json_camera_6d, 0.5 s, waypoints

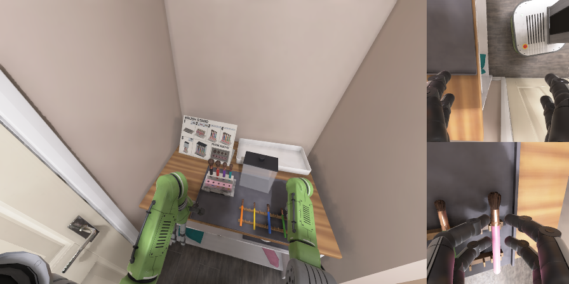R 423 384 711, 30 79 54, 92 -11 -37, 19, tips 19 -18 146, 18 17 146, -18 18 146, -18 -18 146. L -110 325 585, 5 76 64, -26 63 -73, 126, tips 18 74 147, 18 -74 147, -18 -74 147, -18 74 147. Base. Camera 1606, 0 -78 -62
{"right": {"position": [0.423, 0.384, 0.711], "rotation": [0.232, -0.606, 0.761, 0.925, -0.105, -0.366], "gripper": 0.019, "thumb": [0.019, -0.018, 0.146], "index": [0.018, 0.017, 0.146], "middle": [-0.018, 0.018, 0.146], "ring": [-0.018, -0.018, 0.146]}, "left": {"position": [-0.110, 0.325, 0.585], "rotation": [0.964, 0.130, -0.231, -0.260, 0.633, -0.729], "gripper": 0.126, "thumb": [0.018, 0.074, 0.147], "index": [0.018, -0.074, 0.147], "middle": [-0.018, -0.074, 0.147], "ring": [-0.018, 0.074, 0.147]}, "base": [0.000, 0.000, 0.000]}

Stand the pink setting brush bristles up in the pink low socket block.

{"right": {"position": [0.423, 0.391, 0.718], "rotation": [0.231, -0.609, 0.759, 0.925, -0.105, -0.366], "gripper": 0.017, "thumb": [0.019, -0.016, 0.146], "index": [0.018, 0.015, 0.146], "middle": [-0.018, 0.016, 0.146], "ring": [-0.018, -0.016, 0.146]}, "left": {"position": [-0.110, 0.325, 0.585], "rotation": [0.964, 0.129, -0.232, -0.260, 0.633, -0.730], "gripper": 0.126, "thumb": [0.018, 0.074, 0.147], "index": [0.018, -0.074, 0.147], "middle": [-0.018, -0.074, 0.147], "ring": [-0.018, 0.074, 0.147]}, "base": [0.000, 0.000, 0.000]}
